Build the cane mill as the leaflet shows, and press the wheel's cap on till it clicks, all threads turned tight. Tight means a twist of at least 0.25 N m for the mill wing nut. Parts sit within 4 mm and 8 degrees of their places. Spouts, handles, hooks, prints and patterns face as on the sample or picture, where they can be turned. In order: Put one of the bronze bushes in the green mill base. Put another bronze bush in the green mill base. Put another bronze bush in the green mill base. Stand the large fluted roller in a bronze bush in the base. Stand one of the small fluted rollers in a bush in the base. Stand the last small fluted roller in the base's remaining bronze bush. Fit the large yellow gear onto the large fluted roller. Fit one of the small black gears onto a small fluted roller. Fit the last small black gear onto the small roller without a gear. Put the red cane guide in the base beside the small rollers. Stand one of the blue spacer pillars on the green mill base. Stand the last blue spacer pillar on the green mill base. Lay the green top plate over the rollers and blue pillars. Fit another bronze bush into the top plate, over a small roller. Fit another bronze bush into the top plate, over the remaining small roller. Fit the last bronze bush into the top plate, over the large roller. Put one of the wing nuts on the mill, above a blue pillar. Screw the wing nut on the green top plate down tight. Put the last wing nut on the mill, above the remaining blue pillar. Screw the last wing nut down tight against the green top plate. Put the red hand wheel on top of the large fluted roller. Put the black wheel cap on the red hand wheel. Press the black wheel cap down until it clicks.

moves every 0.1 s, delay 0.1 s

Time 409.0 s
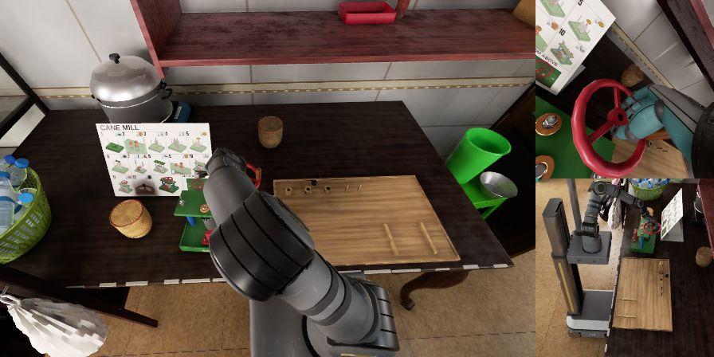C552 R480647362501600501520499598026t512519604i518560605m503556605e504560273

R455501476
R470504484
R483506491
R494504497
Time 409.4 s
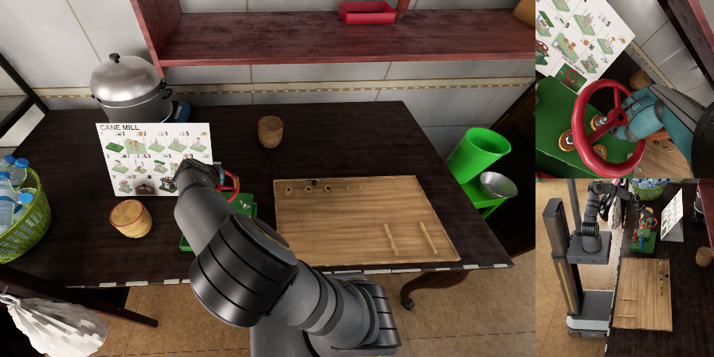C552 R465648354501600500518500598026t512519604i518560605m503556605e499564268

R498502499
hold
hold
hold
hold
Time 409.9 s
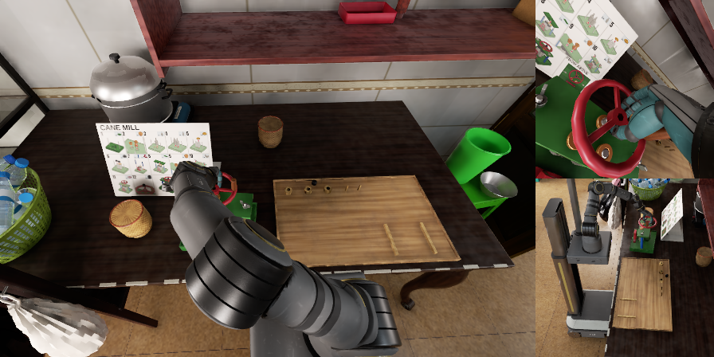C552 R464649353501600500518500598026t512519604i518560605m503556605e499564268

hold
R502499501
hold
hold
R502498500t502513497i499490497
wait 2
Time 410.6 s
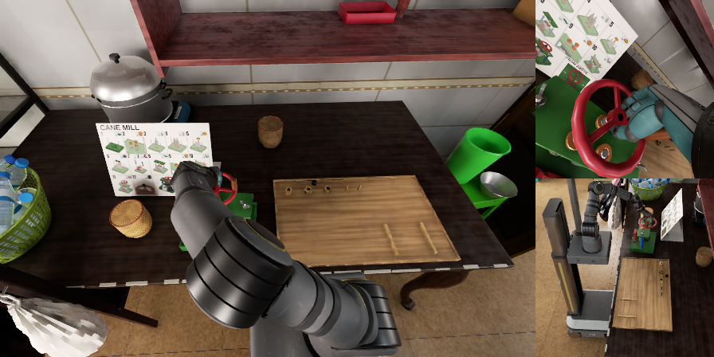C552 R465649354501600500518500598026t512519604i518560605m503556605e499564268

R501499501
hold
hold
hold
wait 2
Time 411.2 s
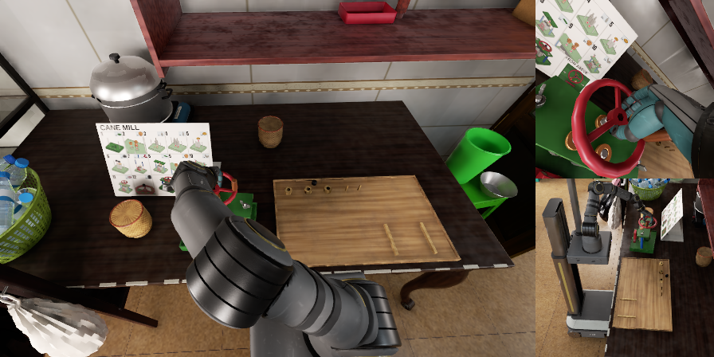C552 R465649354501600500518500598026t513519604i518560605m503555605e499564268

hold
R500499500501499499500
R499499500501498497500
R498499500501497495500
R497500501501497494500
R497502501501497494500
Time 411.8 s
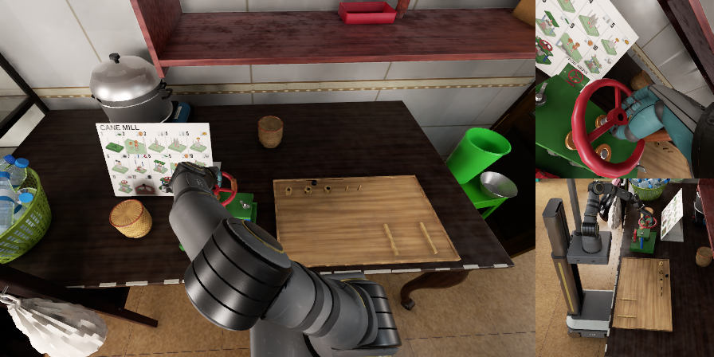C552 R464649354503600501516498599026t513519604i518560605m503555605e498565268

R499504501
R500505501501499498500
R501505501
R501506500
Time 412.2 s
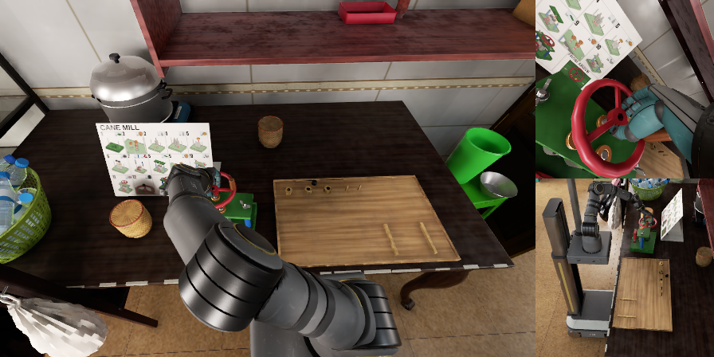C552 R464650354509600502514497599026t513519604i518560605m503555605e496567268

R501506500
R501506500
R501506501
R501505501
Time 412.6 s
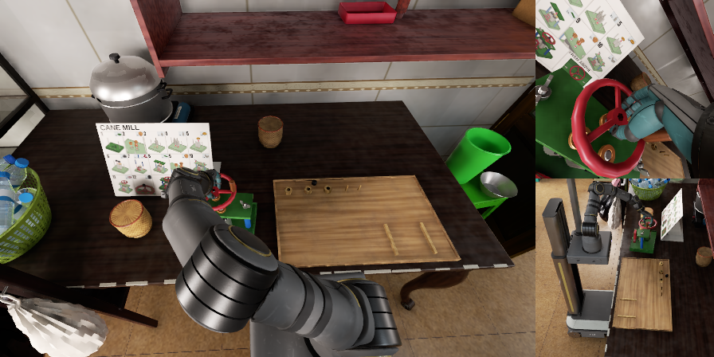C552 R464652354509600503514496599026t513519604i518560605m503555605e495568268

R501505501
R501505500
R501506500
R501505500
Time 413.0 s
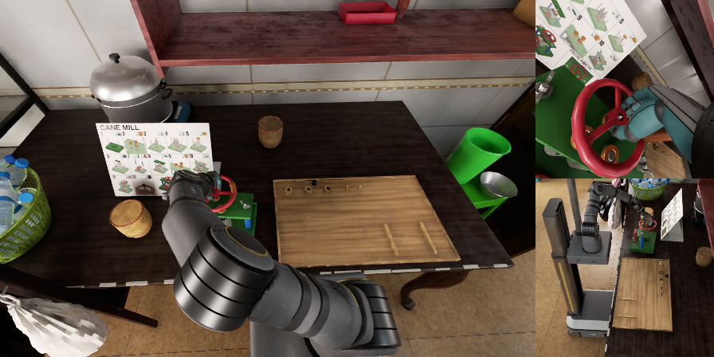C552 R464654354509600503514496599026t513519604i518560605m503555605e494569268

R501504501
R501502501
hold
Rt500513497m501496499
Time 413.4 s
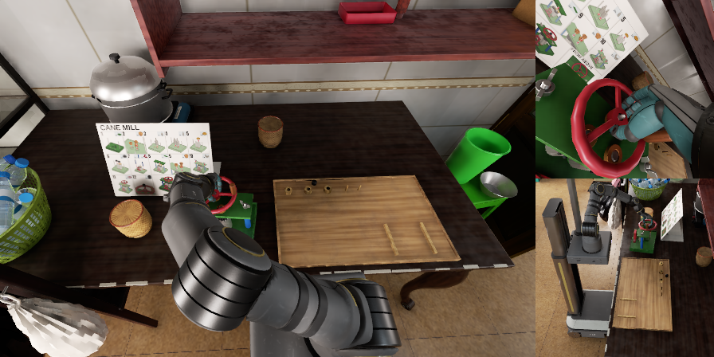C552 R464656354509600503514496599026t513519604i518560605m503555605e493570268

hold
hold
Rt500507499i499495499m500498499
Rt501500500i500500501m499500500
Rt500499500i500501500m499501500
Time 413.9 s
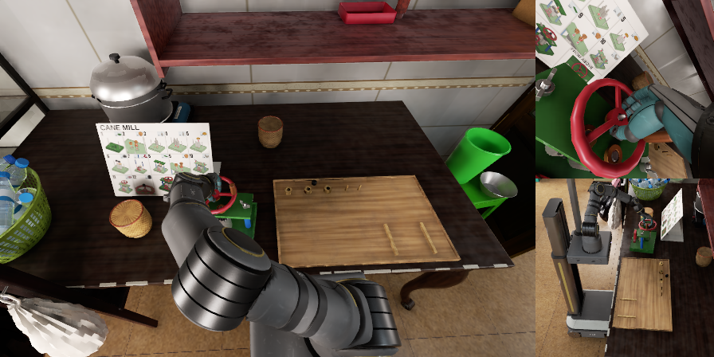C552 R463656354509600503514496599028t513517605i518561605m503555605e493570268

R501499500t500499500i500502500m500502500
Rt500498500i500502500m500503500
R501497500t500498500i500503500m500503500
R501495501t500496500i500503500m500504500
R501492501t500498500m500507500
R501486501i500501500
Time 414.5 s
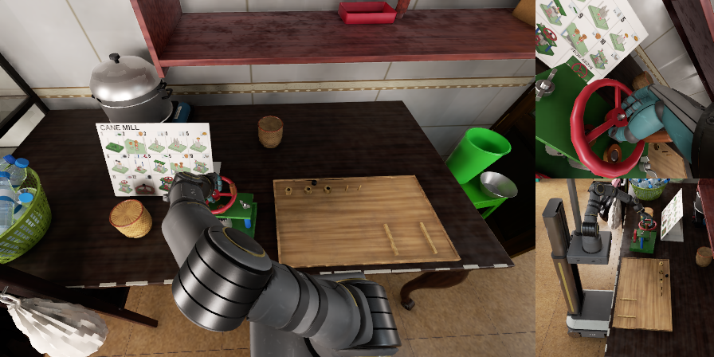C552 R464655354509600503514496599034t513515605i518564605m503559605e494570268

R502479502
R506475507500498501500
R512474515500496501500
R522479528499492501500
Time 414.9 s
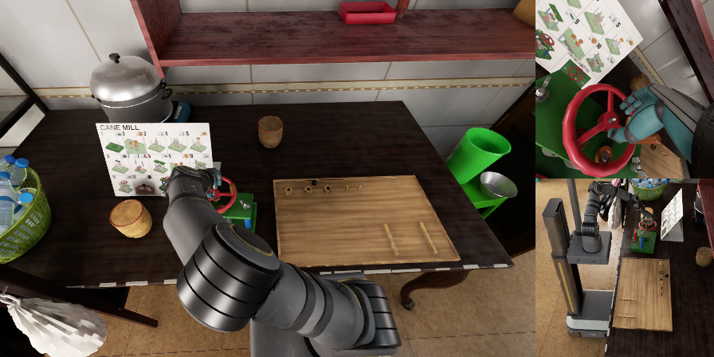C552 R464650355509600503513496599038t513514605i518565605m503565605e496567268

R530485541499488502500
R536493549499486502500
R540500553499485503500
R545509549500486502500
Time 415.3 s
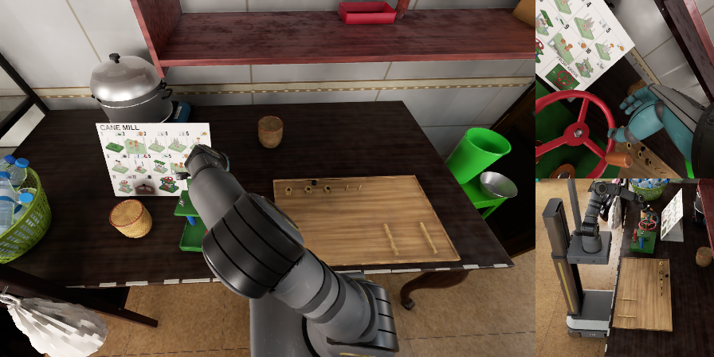C552 R472644366507600503502497600038t513514605i518565605m503565605e503562276

R549516544500487502500
R554522536500488502500
R557526531499489502500
R559529525499490502500
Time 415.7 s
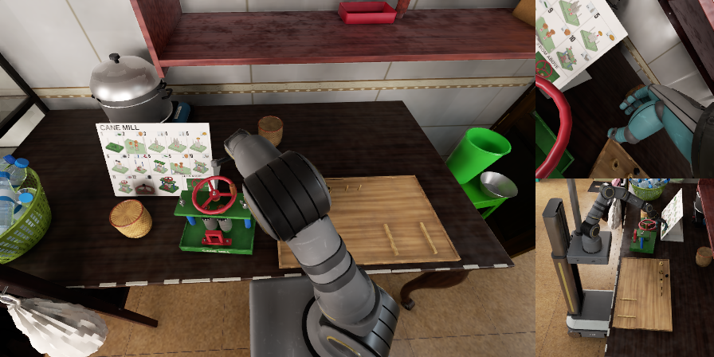C552 R489650382504600503485498599038t513514605i518565605m503565605e516561294

R560532520499492502500
R561534515500493501500
R561534512500493501500
R561535510500494501500
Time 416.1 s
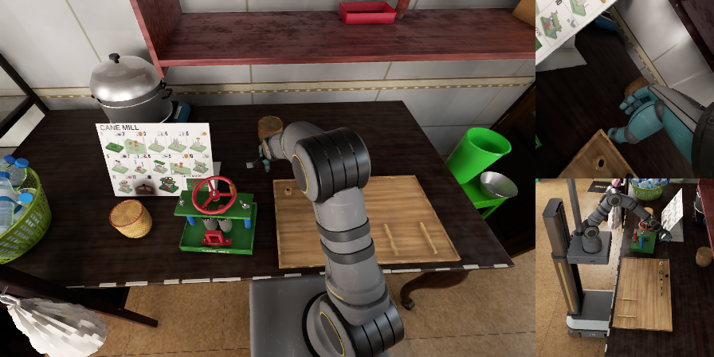C552 R506659388502600502476499597038t513514605i518565605m503565605e529563304

R562534510499494502500
R562534510499494502500
R563533510500494501500
R563532509500494501500
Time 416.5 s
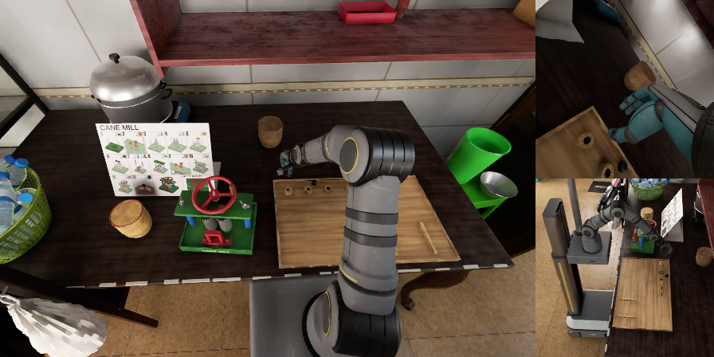C552 R528673392501600501468500595038t513514605i518565605m503565605e556573313

R562530508500494501500
R557529507499495501500
R549526506500496501500
R533522504500497501500
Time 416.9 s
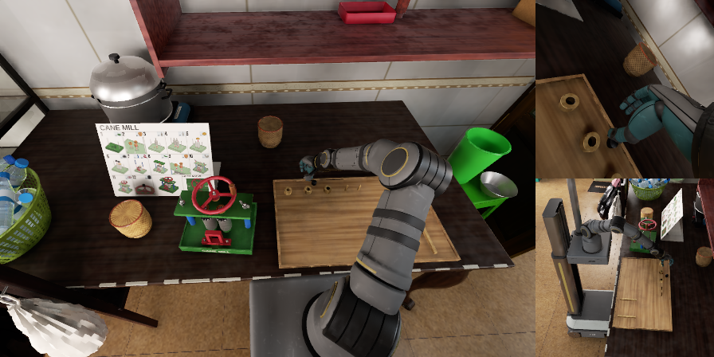C552 R546682394500600501462500592038t513514605i518565605m503565605e571583314

R519516502
R508509501500499500500
R503504500
hold
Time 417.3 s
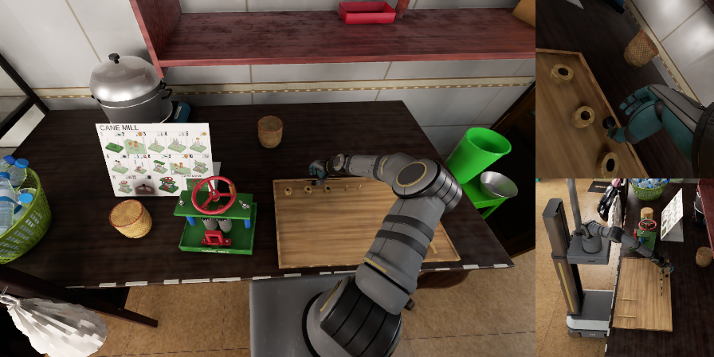C552 R554688395500600501459499591038t513514605i518565605m503565605e579591313

hold
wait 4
R499500500
hold
hold
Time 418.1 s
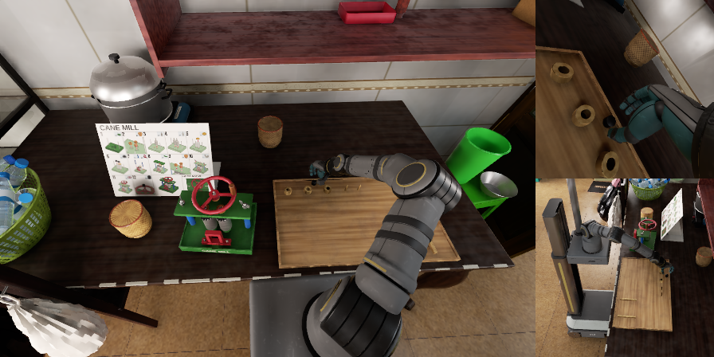C552 R554688395500600501459499591038t513514605i518565605m503565605e579591313

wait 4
R499503501t500501500i500498500m500498500
R499507502t501511498i500494499m500496499
R498513502t500503500i500498500m500498500
R499516502t500507499i500496499m500498499
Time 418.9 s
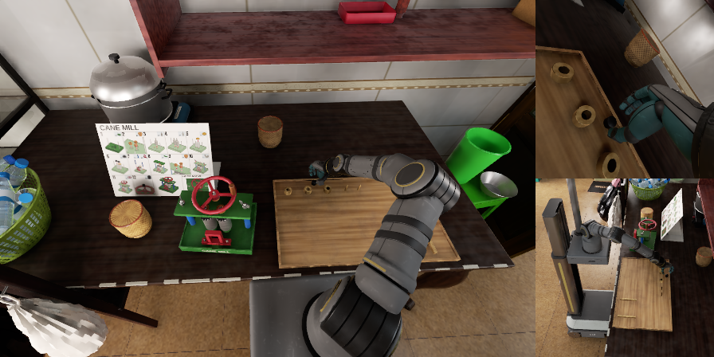C552 R554689395500600501459499591035t513516604i518563605m503563605e579592314

R499516501t501517496i500489498m500493499
R499513500499500500500t500502500i500498500m500499500
R500508500t501510498i500494499m500496499
Rt499489502i500506501m500502501
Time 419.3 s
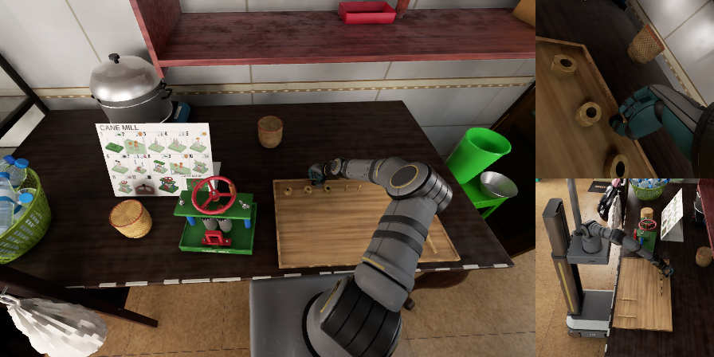C552 R553694396500600500459500591015t514529602i518555604m503558604e579596315

Rt499489502i500505501m500502501
Rt499487502i500506501
Rt500495501i500502501
hold
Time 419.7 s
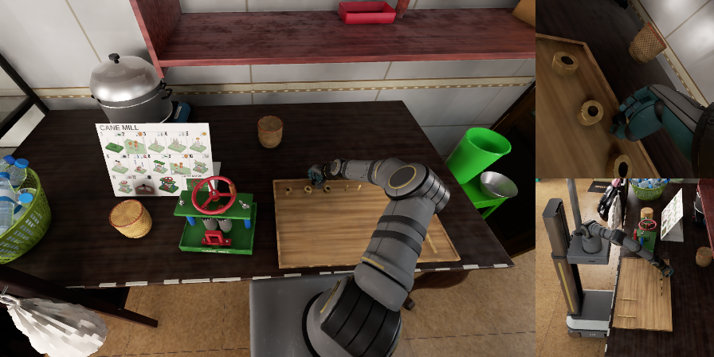C552 R553695396500600500459500591029t513518604i518560605m503560605e579597315

Rt500507500i500496500m500495500
Rt500507500i500495500
Rt500507500i500494500
Rt500506500i500495500m500495500
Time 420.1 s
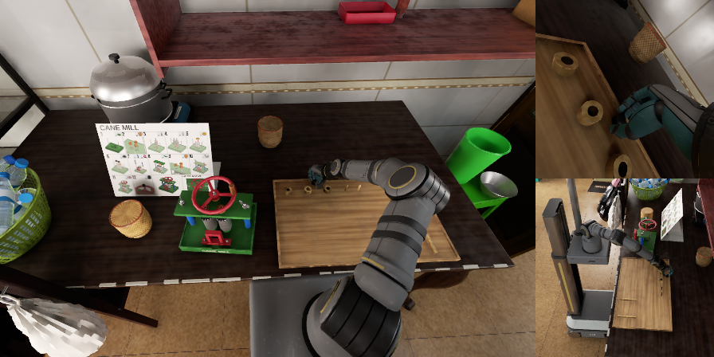C552 R553695396500600500459500591021t513523605i518556605m503556605e579597315

Rt500505500i500495500m500495500
Rt500505500i500494500m500495500
Rt500500499i500494500m500500499
Rt500504499i500499499m500498499
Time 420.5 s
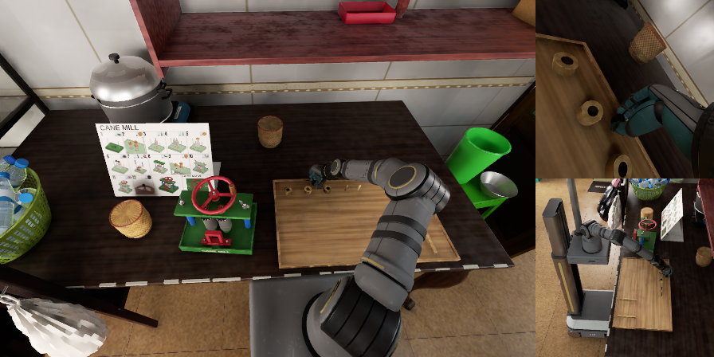C552 R553695396500600500459500591016t513524605i518552606m503553606e579597316

Rt500510497i500496498m500497498
Rt501517495i499494497m501495498
Rt501514496
hold
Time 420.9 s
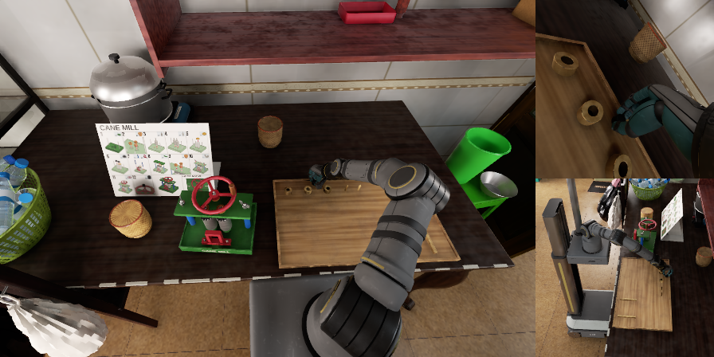C552 R553695396500600500459500591013t513526604i518551605m503554605e579597315

Rm500494498
hold
hold
R500497500
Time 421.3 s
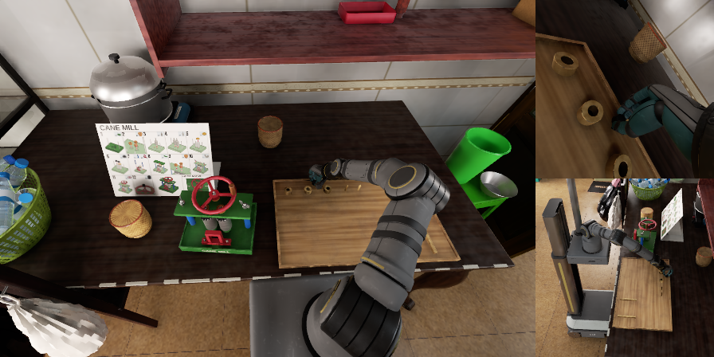C552 R553695396500600500459500591013t513526605i517551605m503553605e579597315

R499493500
R494486498
R486479496500498500500
R473471491500496500500
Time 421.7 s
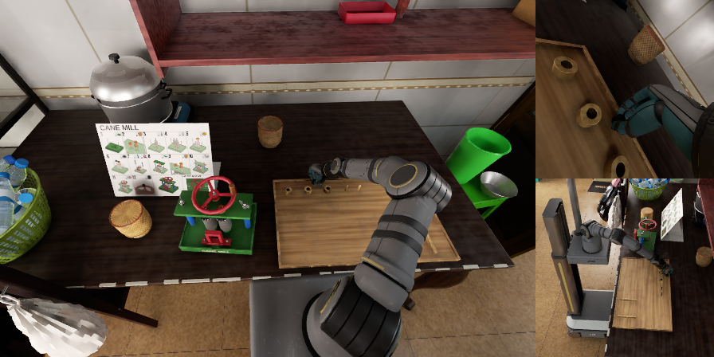C552 R552693395500600500459500591013t513526605i517551605m503553605e578595315

R462466487500494500500
R452463484500492500500
R448462483500491500500
R446462483500491500500t501513496i500493498
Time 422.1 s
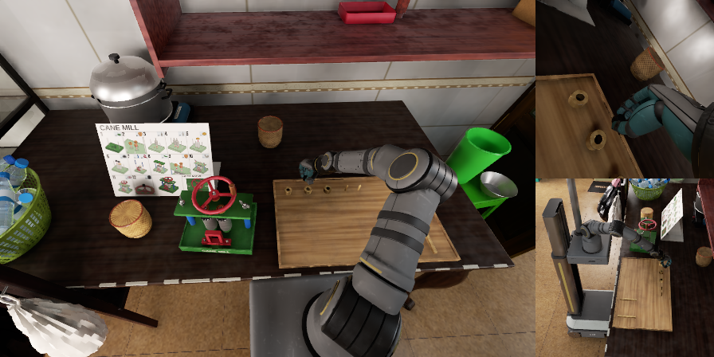C552 R538680391500600500452500588013t513526605i517551605m503553605e571581313

R445462483500491500500t501515495i500492497m501494498
R444462483500491500500t501513496i500493498
R444462483500491500500t501514495i500492497
R445462482499491500500t501513496i499493498
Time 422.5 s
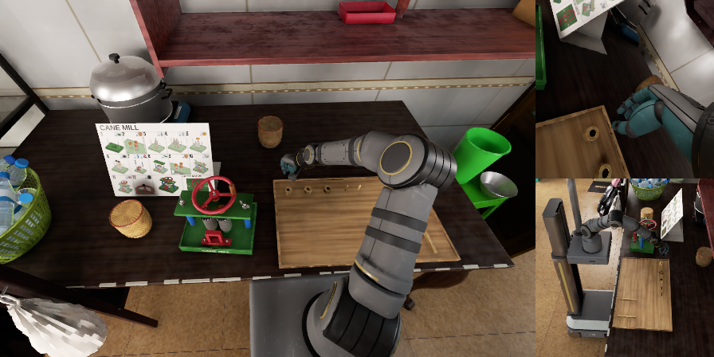C552 R522669386500600501444500583013t513527604i518551605m504554605e565573311

R445462481499491501500
R445463481500490501500
R444465479500489501500t501512497m500494498
R444468478500488500500i500493498
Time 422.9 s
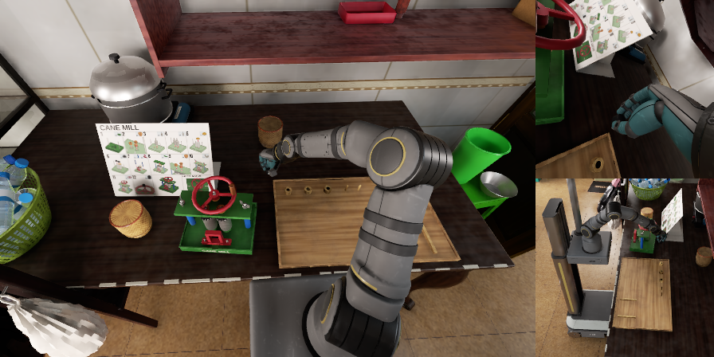C552 R503657380500600500435500576013t513527604i517551605m504554605e556565307

R443470476500487500500
R443473473500486500500
R444478469500484500500
R445483465499483500500
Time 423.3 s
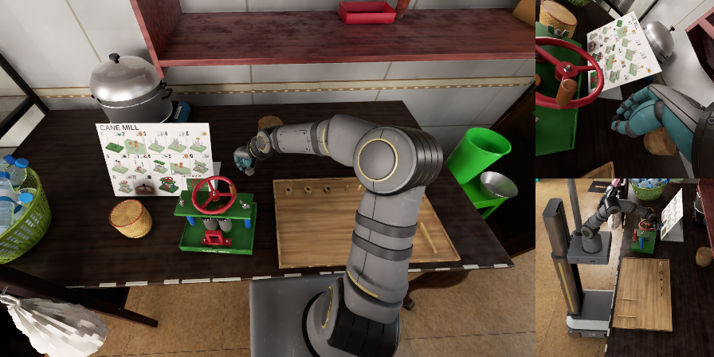C552 R484647371500600501425500566013t513526605i518551605m503554605e549561303

R447490463499482500500
R454497464500484500500
R462504468500486501500
R475508478500491501500
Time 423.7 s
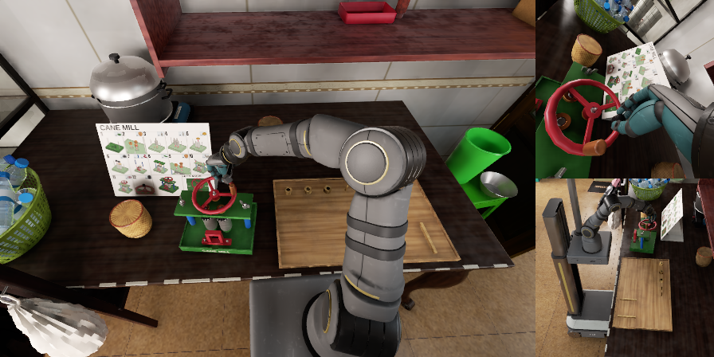C552 R467644359501600500413500550013t513526605i518551605m503554606e544560303

R486509487
R495506495500498500500
R499503498500499500500
hold
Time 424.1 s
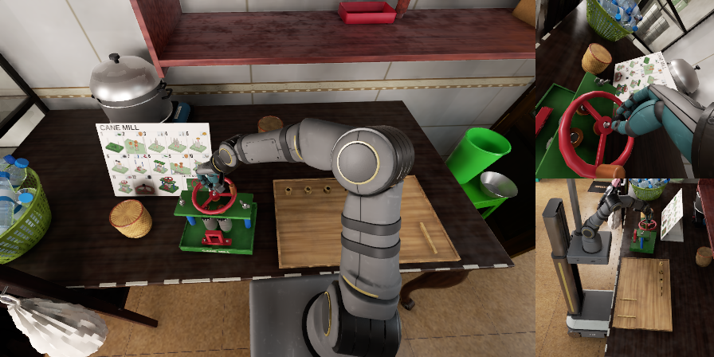C552 R462646355500600500410500544013t513526605i518551605m503554606e542561304

R501500500
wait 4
R502499501
hold
hold
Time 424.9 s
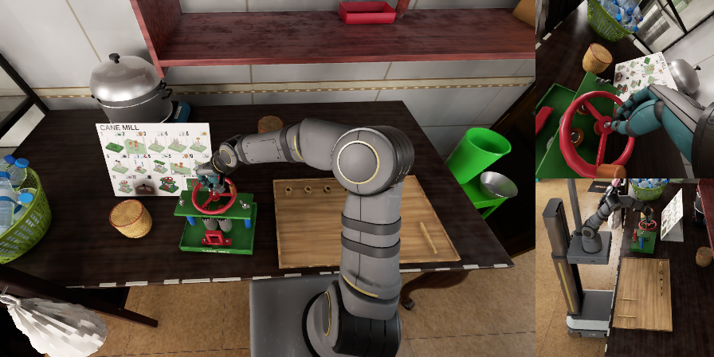C552 R462647355500600500410500544013t513526605i518551605m503554606e542562304

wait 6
R501500499
R501501498500500499500
R501502496
R501504496500500498500
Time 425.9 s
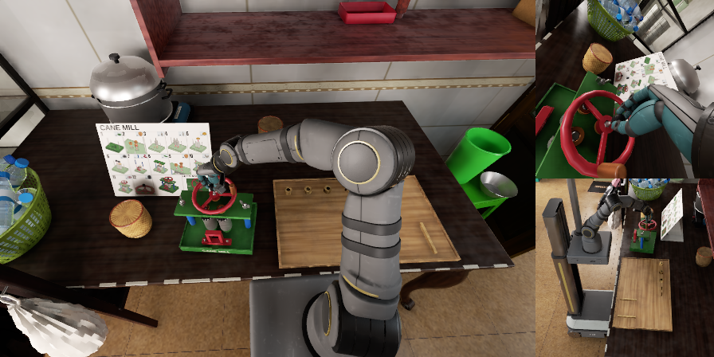C552 R462647354501600500410501544013t513526605i518551605m503554606e541561304

R501505496
R501505497
R502506499
R501506500
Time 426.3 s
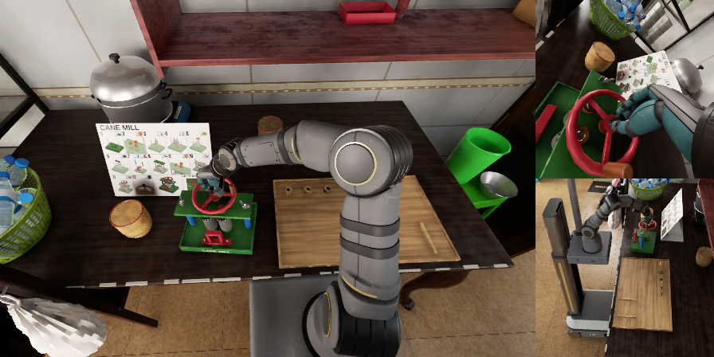C552 R462648353502600500410502544013t513526605i518551605m503554606e541561304

R501507500
R501506500
R501504500
R501502501
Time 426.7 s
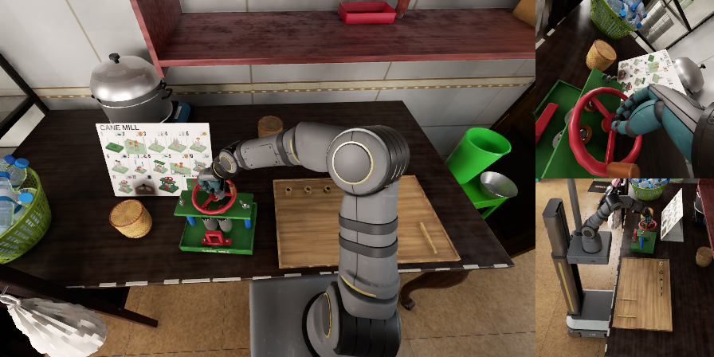C552 R463651353502600500410502544013t513526605i518551605m503554606e540562305

hold
hold
Rt500509497i499495498m500496498
Rt500503499i500498499m500498499
R501499500t500499500i500501500m500501500
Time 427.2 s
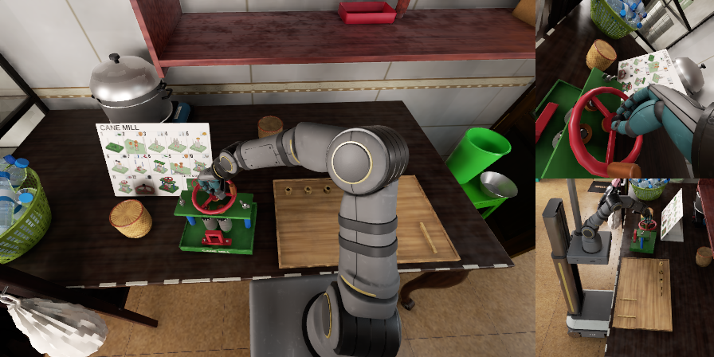C552 R463651353502600500410502544014t513526605i518551605m503553605e540562305

R501498500t500499500i500502500m500502500
R501497500501500501500t500499500i500502500m500502500
R501495500501500503500t500498500i500502500m500503500
R502493501502500505500t500496500i500504500m500504500
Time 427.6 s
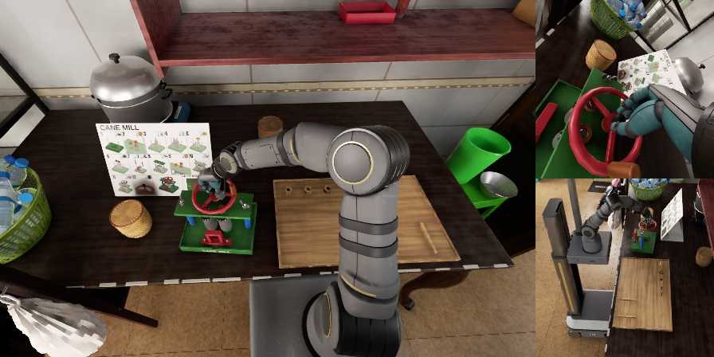C552 R463650353501600501410500544018t513524605i518554605m503556605e541562304

R502491501502500507500m500503500
R503491501502500507500t500498500m501500500
R502493501502500506500m500499500
hold
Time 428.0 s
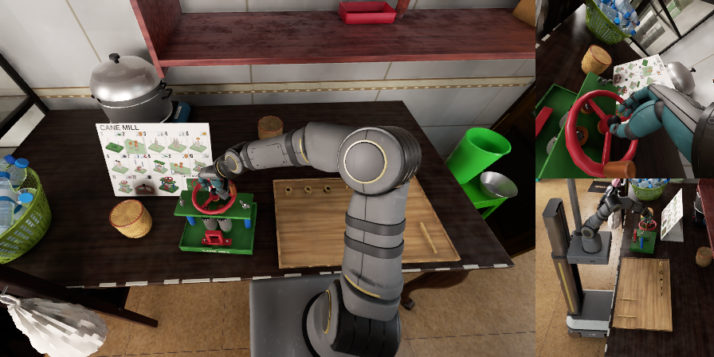C552 R463648353494600503410493544024t513521605i518557605m504558605e545561304

R501498500
hold
hold
R501500500t500504500i500498500m500497500
R501501500t500507500i500495500m500495500
